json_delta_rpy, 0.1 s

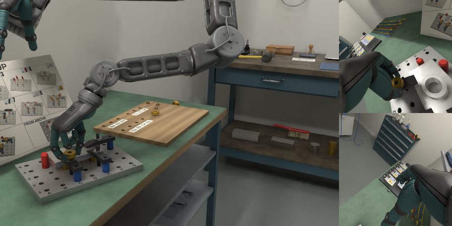R 634 -48 370, 0 0 -100, 100 0 0, 96, tips 15 -12 123, 21 106 124, 4 106 125, -13 107 122. L 479 -41 82, 0 1 -100, -81 59 0, 25, tips 15 -27 124, 24 -66 126, 6 -66 125, -10 -42 57. Base. Camera 1220 391 471, -92 -21 -32, -22 97 1

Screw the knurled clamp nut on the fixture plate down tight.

{"left": {"position": {"x": 0.1, "y": 0.0, "z": -0.6}, "rotation": {"roll": 0.3, "pitch": 0.2, "yaw": -3.5}, "grip": 0.10, "thumb": {"thumb_x": -0.1, "thumb_y": 2.2, "thumb_z": 1.1}, "index": {"index_x": 0.1, "index_y": -2.1, "index_z": 0.5}, "middle": {"middle_x": -0.5, "middle_y": -1.9, "middle_z": 1.1}}}
